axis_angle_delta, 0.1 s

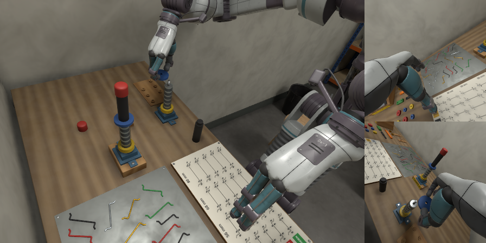R 507 -387 182, 1 0 -100, 86 51 1, 26, tips 24 26 134, 25 89 136, 9 56 79. L 583 143 256, 0 0 -100, -100 0 0, 119, tips 21 13 152, 30 -130 154, 6 -130 154. Base. Camera 875 216 644, -46 -56 -69, -83 55 11

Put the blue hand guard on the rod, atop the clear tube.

right position: -0.5 -0.2 0.3; rotation: 0.11 0.85 -0.51 0.7; gripper: 1.1; thumb: 0.0 0.8 -0.2; index: 0.1 -0.9 -0.3; middle: 0.0 0.0 0.0
left position: 0.1 0.0 0.0; rotation: 0.94 0.08 0.32 0.1
base: 0.0 0.0 0.0
